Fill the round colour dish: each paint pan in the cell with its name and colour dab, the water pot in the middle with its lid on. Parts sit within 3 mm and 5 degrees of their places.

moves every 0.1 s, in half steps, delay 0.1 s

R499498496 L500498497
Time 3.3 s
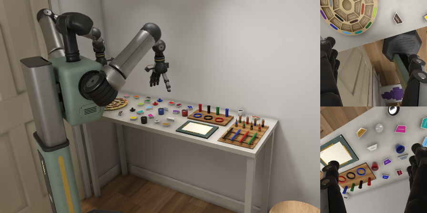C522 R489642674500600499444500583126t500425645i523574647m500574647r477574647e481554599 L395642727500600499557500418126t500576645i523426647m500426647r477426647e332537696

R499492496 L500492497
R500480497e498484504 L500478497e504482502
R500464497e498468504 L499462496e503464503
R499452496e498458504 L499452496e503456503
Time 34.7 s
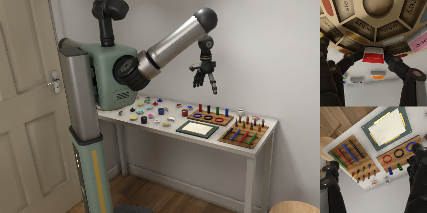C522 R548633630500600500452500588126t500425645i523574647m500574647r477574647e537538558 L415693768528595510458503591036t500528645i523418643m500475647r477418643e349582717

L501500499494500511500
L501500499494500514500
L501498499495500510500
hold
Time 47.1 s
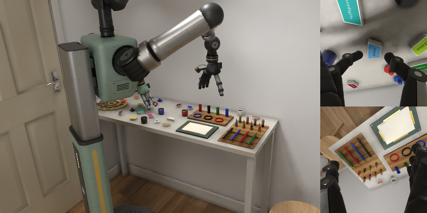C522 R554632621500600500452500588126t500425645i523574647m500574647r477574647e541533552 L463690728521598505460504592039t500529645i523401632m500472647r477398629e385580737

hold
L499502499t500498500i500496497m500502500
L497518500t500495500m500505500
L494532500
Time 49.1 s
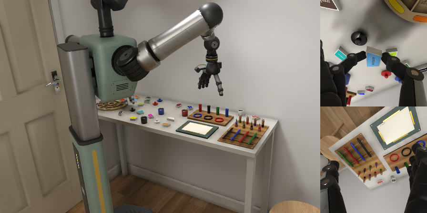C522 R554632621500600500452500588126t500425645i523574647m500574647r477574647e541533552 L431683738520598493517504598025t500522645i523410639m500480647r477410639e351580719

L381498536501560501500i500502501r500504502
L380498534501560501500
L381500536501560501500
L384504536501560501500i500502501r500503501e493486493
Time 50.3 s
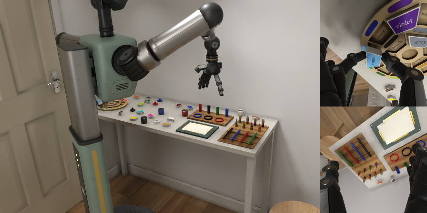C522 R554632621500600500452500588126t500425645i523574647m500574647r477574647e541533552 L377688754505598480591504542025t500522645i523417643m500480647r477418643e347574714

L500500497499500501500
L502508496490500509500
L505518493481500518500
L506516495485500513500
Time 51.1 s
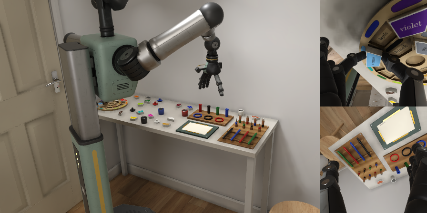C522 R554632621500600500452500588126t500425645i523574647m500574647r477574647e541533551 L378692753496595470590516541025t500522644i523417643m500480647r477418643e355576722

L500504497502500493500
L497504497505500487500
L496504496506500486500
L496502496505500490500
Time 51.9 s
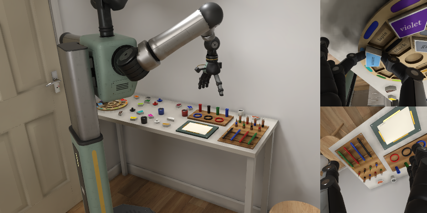C522 R554632621500600500452500588126t500425645i523574647m500574647r477574647e541533552 L378693753506596474591506542024t500521644i523417643m500479647r477418643e351575718

L500498497500500503500
L501496499492500515500
L504496499488502525500
L506502500491502519500t500496499m500510496
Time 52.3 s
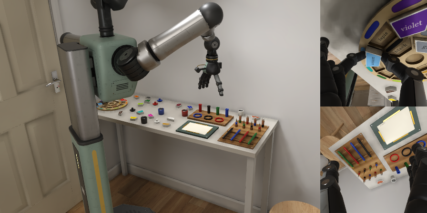C522 R554632621500600500452500588126t500425645i523574647m500574647r477574647e541533552 L378692753499596471590513541025t500522644i523417643m500480647r477418643e356575723

L501506499
L499506496501500499500
L497506497503500494500
L497506497505500490500
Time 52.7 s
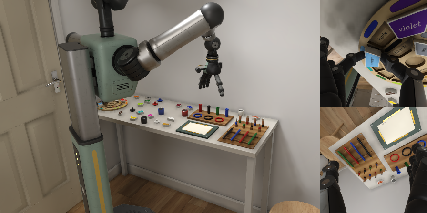C522 R555633621500600500452500588126t500425645i523574647m500574647r477574647e541533552 L378693753495595470589518541024t500520643i523417643m500478647r477418643e357576723

L496506496506500486500
L497506497t500499501
hold
hold
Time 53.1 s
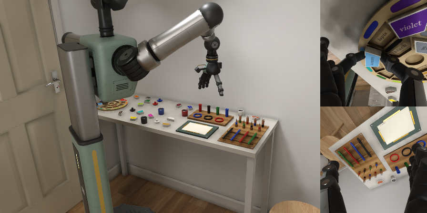C522 R554632621500600500452500588126t500425645i523574647m500574647r477574647e541533552 L378693753502596472590510541024t500520643i523417643m500479647r477418643e354575721

hold
L499504499
L499502499
L501502499495502513500
L504502499490502522500
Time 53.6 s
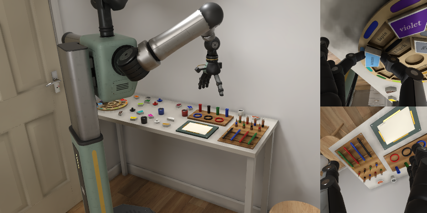C522 R554632621500600500452500588126t500425645i523574647m500574647r477574647e541533552 L378693753501596472590511541025t500521644i523417643m500479646r477418643e355575722

L504506499491502517500
L501512499
L500512497501500499500
L497512497503500494500t500498500m500511497
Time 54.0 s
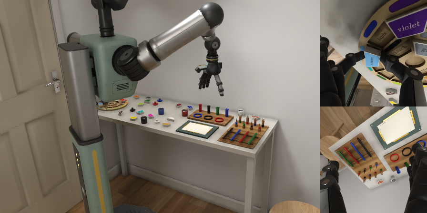C522 R555633621500600500452500588126t500425645i523574647m500574647r477574647e541533552 L379693754492594468589521540024t500519643i523417643m500477647r477418643e359576725

L496510496505500490500e482504486
L494510497506500486500
L494510497
hold
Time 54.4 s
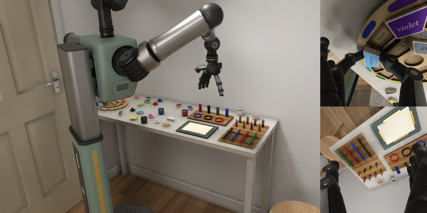C522 R554632621500600500452500588126t500425645i523574647m500574647r477574647e541534552 L378693753501596472591511541024t500518643i523417643m500477647r477418643e354576721

hold
hold
L499500499500500500500
hold
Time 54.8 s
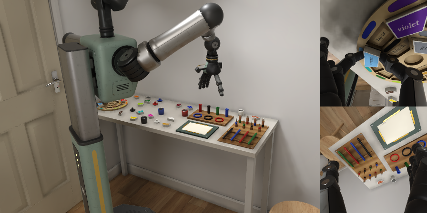C522 R555632621500600500452500588126t500425645i523574647m500574647r477574647e541534552 L379693753501596472591511541024t500518643i523417643m500477647r477418643e354575721

L500500500
hold
L500498497
hold
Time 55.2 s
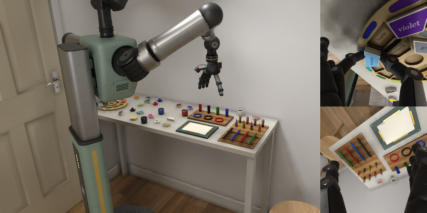C522 R554632621500600500452500588126t500425645i523574647m500574647r477574647e541534552 L378693753501596472591511541024t500519643i523417643m500478647r477418643e354575721

hold
hold
L500498497
hold
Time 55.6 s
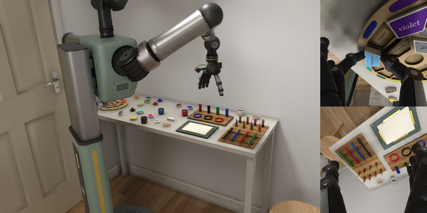C522 R554632621500600500452500588126t500425645i523574647m500574647r477574647e541534552 L378693753501596472591511541025t500520644i523417643m500478647r477418643e354575721

hold
L499498499
hold
L499502499t500498500m500505499
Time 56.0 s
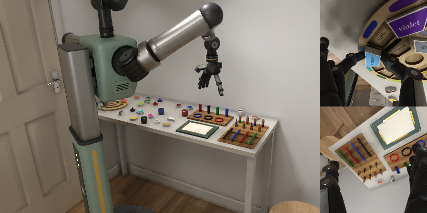C522 R554632621500600500452500588126t500425645i523574647m500574647r477574647e541534552 L378693753501596472591511541025t500521644i523417643m500479647r477418643e354575721

L499508496t500499500m500501500
L497510497t500501500m500499500
hold
Lt500503500m500500499
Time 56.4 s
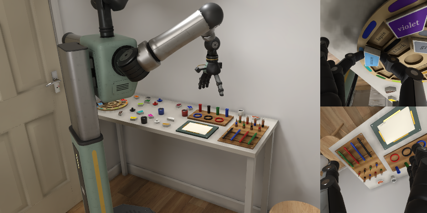C522 R555632621500600500452500588126t500425645i523574647m500574647r477574647e541534552 L379693753502596472591510541027t500520643i523417643m500476647r477418643e354575721

Lt500503501m500500499
Lt500508501m500497499
Lt500511503i500490494m500496500r500490494
Lt500512503i500487492r500487492
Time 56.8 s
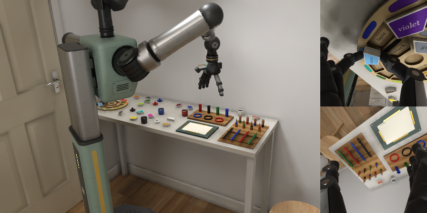C522 R554632621500600500452500588126t500425645i523574647m500574647r477574647e541534552 L378693753502596472591510541030t500521642i523416642m500474646r477416642e354575721

Lt500513503i500484489m500499500r500487491
L500508497t500514504r500488491
L501510499t500515504i500492494
L501512499t500516504r500494495
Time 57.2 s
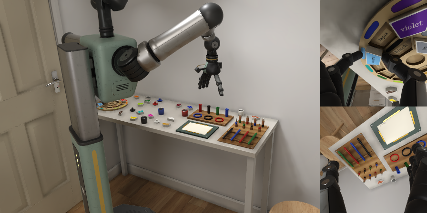C522 R554632621500600500452500588126t500425645i523574647m500574647r477574647e541534552 L378693753502596472591510541034t500524643i523400632m500472647r477401632e353575721

Lt500517504
L501504499t500518504i500498498
L503490500t500519504r500499499
L511478498500502503500
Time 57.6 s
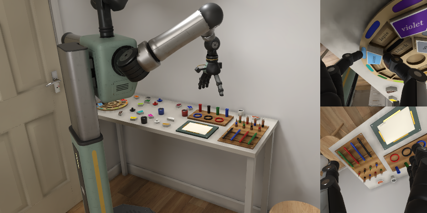C522 R554633621500600500452500588126t500425645i523574647m500574647r477574647e541534552 L378692753502596472591510541044t500534646i523399631m500472647r477398629e353575720

L529466490t500503501
L559464481504502502500t500492499
L590472474508504503500t500489498
L610484470508504503500
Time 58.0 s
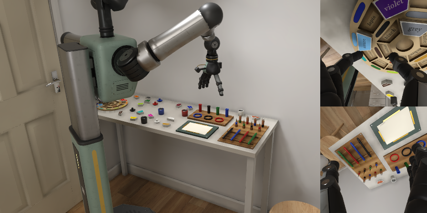C522 R554632621500600500452500588126t500425645i523574647m500574647r477574647e541534551 L390686750499597476591511539044t500534646i523399631m500472647r477398629e353574720

L620494469510502502500
L623500469510502502500
L623500469510504502500
L622498467510504502500
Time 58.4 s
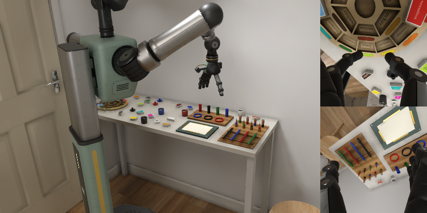C522 R554632621500600500452500588126t500425645i523574647m500574647r477574647e541534552 L417686745497598483592510538040t500530645i523399631m500472647r477398629e363577727

L623498466510504502500
L622500467510504502500
L622500467510502502500e606520539
L623498466510502502500e613514532
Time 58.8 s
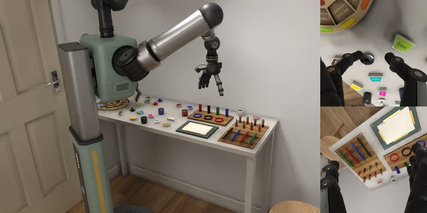C522 R554632621500600500452500588126t500425645i523574647m500574647r477574647e541534551 L444686738494599490593509536040t500530645i523399631m500472647r477398629e383581736

L623498469511504501500e626512526
L623500466513504502500
L619498467511504503500
L622498465510504502500e640504494
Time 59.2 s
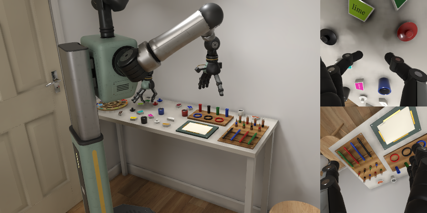C522 R554632621500600500452500588126t500425645i523574647m500574647r477574647e541534551 L471686732492600499594508534040t500530645i523399631m500472647r477398629e410584740

L623500466510502502500e638494482
L623498466511502501500e643482470
L622498467511504501500e642486457
L622498467511504501500
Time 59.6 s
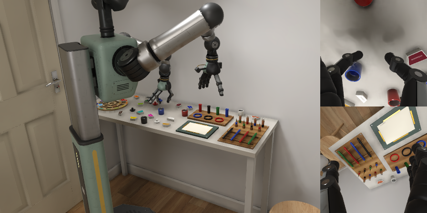C522 R555632621500600500452500588126t500425645i523574647m500574647r477574647e541533551 L498686726491599507594506533040t500530645i523399631m500472647r477398629e440581734

L619504464510504502500e633500430
L616510467510504502500e627502417
L612518471511504501500e615514406
L592524473510504499500
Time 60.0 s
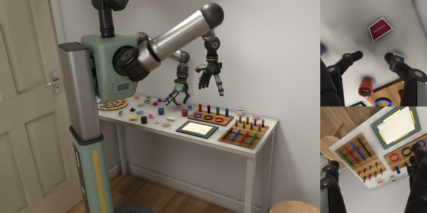C522 R555633621500600500452500588126t500425645i523574647m500574647r477574647e541534551 L524689720489598515595506531040t500530645i523399631m500472647r477398629e467582717

L563520480
L536510489504502499500
L511504498
hold
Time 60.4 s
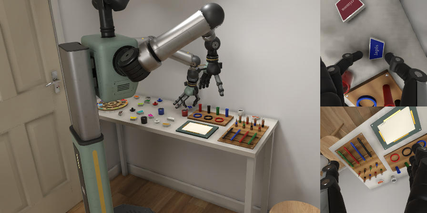C522 R555632621500600500452500588126t500425645i523574647m500574647r477574647e541533551 L534692717490598519596504529040t500530645i523399631m500472647r477398629e476586707

hold
hold
hold
hold
L494498500
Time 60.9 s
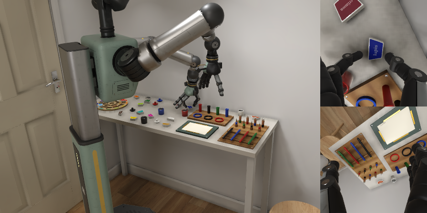C522 R555632621500600500452500588126t500425645i523574647m500574647r477574647e541533551 L534692717490598519596504529040t500530645i523399631m500472647r477398629e476586707

hold
hold
hold
L497484500
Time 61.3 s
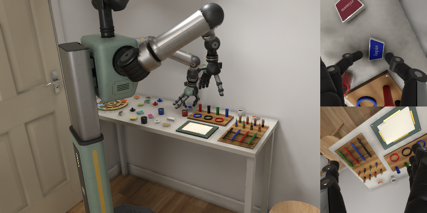C522 R555632621500600500452500588126t500425645i523574647m500574647r477574647e541533551 L534692718490598519596504529040t500530645i523399631m500472647r477398629e476586708

L497474500
L498480504500498500500
L497496508
L498502510
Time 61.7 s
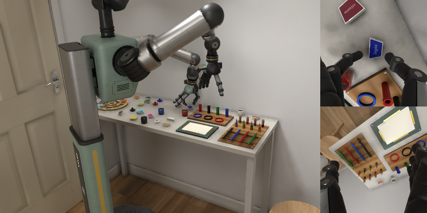C522 R554632621500600500452500588126t500425645i523574647m500574647r477574647e541533551 L534688719490598519595504530040t500530645i523399631m500472647r477398629e476584709

L500504508499500499500
hold
hold
hold
